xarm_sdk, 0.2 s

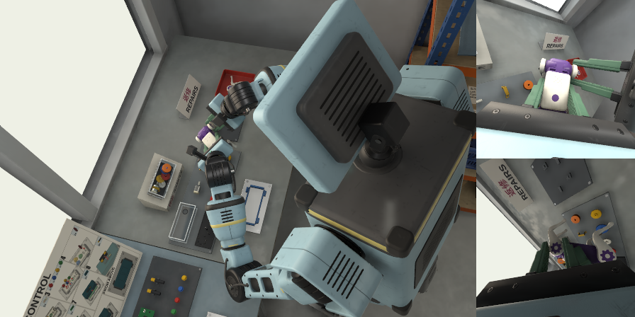R 569 -23 176, 50 25 -83, -86 5 -50, 26. L 543 20 152, 62 -56 -55, -33 -82 47, 41. Base. Camera -19 451 1397, 33 -30 -89, -81 -57 -10
right.set_servo_cartesian([568.8, -23.0, 176.2, -149.0, 13.8, -85.1])
right.set_gripper_position(202)
left.set_servo_cartesian([543.1, 20.4, 152.3, 139.5, -43.9, 9.0])
left.set_gripper_position(321)
base.move(0.0, 0.0, 0.0)

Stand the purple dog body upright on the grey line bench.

right.set_servo_cartesian([564.7, -29.0, 181.0, -148.9, 14.3, -84.8])
right.set_gripper_position(1)
left.set_servo_cartesian([539.5, 12.3, 158.4, 138.0, -44.7, 8.2])
left.set_gripper_position(245)
base.move(-0.3, 0.1, 0.0)
